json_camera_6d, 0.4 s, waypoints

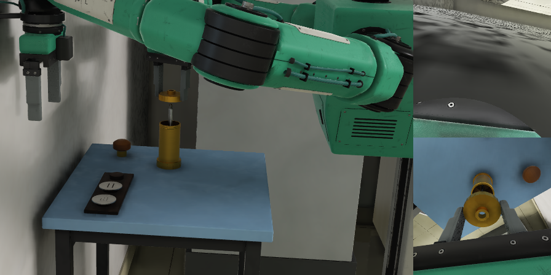R -82 -103 1601, -4 96 29, -88 -17 44, 56. L -268 -56 1145, -4 95 30, 4 -29 95, 110. Camera 557, 4 -95 -30
{"right": {"position": [-0.082, -0.103, 1.601], "rotation": [-0.467, 0.238, -0.852, -0.883, -0.171, 0.437], "gripper": 0.056}, "left": {"position": [-0.268, -0.056, 1.145], "rotation": [-0.998, -0.053, 0.029, 0.044, -0.295, 0.955], "gripper": 0.110}}

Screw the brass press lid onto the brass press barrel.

{"right": {"position": [-0.082, -0.093, 1.603], "rotation": [-0.467, 0.238, -0.851, -0.883, -0.169, 0.438], "gripper": 0.047}, "left": {"position": [-0.268, -0.056, 1.144], "rotation": [-0.998, -0.054, 0.029, 0.044, -0.294, 0.955], "gripper": 0.110}}
